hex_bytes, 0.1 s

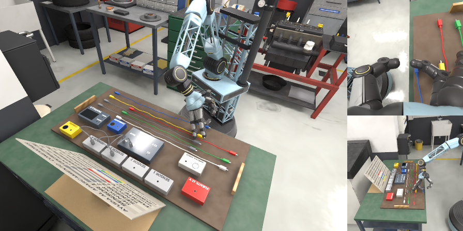R 221 642 676, 69 69 -24, -49 20 -85, 23, tips 0 -25 158, 30 124 157, 0 22 161, -30 126 156. Base. Camera 704, 3 68 73, 100 -5 0

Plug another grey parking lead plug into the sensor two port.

7FF7B9813800800800D90800800800800800800800800800800800800800800800
